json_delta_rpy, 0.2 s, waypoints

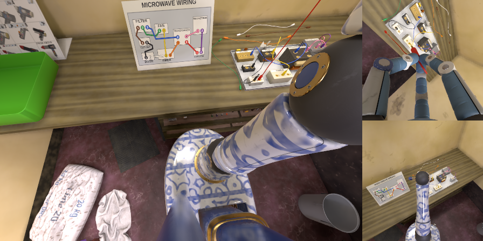R 379 -215 1357, 46 -28 -84, 37 -80 47, 2, tips 0 -16 146, 5 -1 148, -5 0 149. Base. Head -7 66. Camera -1 144 1456, 41 -5 -91, -12 -99 0

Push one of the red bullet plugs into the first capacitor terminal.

{"arm": {"position": {"x": -2.6, "y": -63.3, "z": 3.2}, "rotation": {"roll": -5.5, "pitch": 0.1, "yaw": -1.5}, "grip": 0.03, "thumb": {"thumb_x": 0.0, "thumb_y": 3.0, "thumb_z": -1.1}, "index": {"index_x": -12.4, "index_y": -2.9, "index_z": -6.8}, "middle": {"middle_x": 12.9, "middle_y": -4.0, "middle_z": -7.0}}, "base": {"forward": 0.0, "left": -0.1, "turn_left": 0.0}}
